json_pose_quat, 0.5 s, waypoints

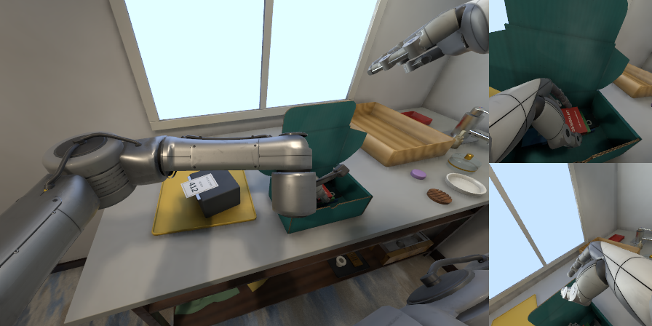R 402 -413 382, 64 42 -64, 54 -84 0, 12, tips 15 30 134, 16 71 135, 7 47 80, -11 44 72. L 409 -374 70, -9 -69 -72, -99 13 0, 36, tips 13 -15 134, 17 -86 135, 7 -49 67, -11 -47 60. Base. Head -22 38. Camera 133 -37 463, 73 -30 -62, -38 -92 0
{"right": {"position": [0.402, -0.413, 0.382], "rotation": [0.119, -0.870, -0.256, -0.405], "gripper": 0.012, "thumb": [0.015, 0.030, 0.134], "index": [0.016, 0.071, 0.135], "middle": [0.007, 0.047, 0.080], "ring": [-0.011, 0.044, 0.072]}, "left": {"position": [0.409, -0.374, 0.070], "rotation": [0.281, 0.612, -0.697, 0.246], "gripper": 0.036, "thumb": [0.013, -0.015, 0.134], "index": [0.017, -0.086, 0.135], "middle": [0.007, -0.049, 0.067], "ring": [-0.011, -0.047, 0.060]}, "base": [0.000, 0.000, 0.000], "head": [-0.392, 0.665]}

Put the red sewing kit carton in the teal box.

{"right": {"position": [0.401, -0.413, 0.382], "gripper": 0.013, "thumb": [0.016, 0.030, 0.134], "index": [0.016, 0.071, 0.136], "ring": [-0.011, 0.044, 0.071]}, "left": {"position": [0.409, -0.373, 0.069], "rotation": [0.280, 0.612, -0.697, 0.246], "gripper": 0.039, "thumb": [0.013, -0.013, 0.134], "index": [0.017, -0.088, 0.136], "middle": [0.007, -0.048, 0.068]}}
